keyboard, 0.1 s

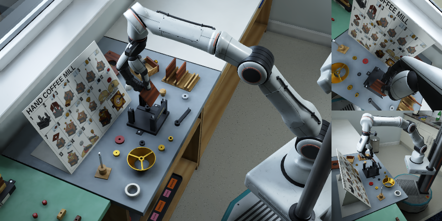R -87 1203 1203, 47 85 -23, -78 52 35, 2, tips 21 54 177, 34 77 178, 9 78 177, -14 61 80, -31 59 72. Base. Camera 1389, 0 74 67, 100 1 0

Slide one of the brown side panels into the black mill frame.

> a1 f1 w1 x2 B 16 8 0.0
